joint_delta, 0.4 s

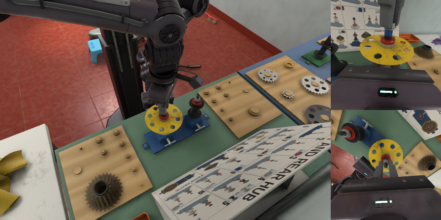R joints 82 19 -105 95 -73 -9 124, 426 -40 185, 0 0 -100, 66 -75 0, 16. L joints 6 13 -83 74 61 -6 29, 423 -39 99, 94 -25 -21, -26 -97 0, 24. Torso joints 899. Base. Camera 746 -216 653, -53 30 -80, 49 87 0

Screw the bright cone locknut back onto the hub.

R490503513498489491877511 L500500500500500500500477 B500500500
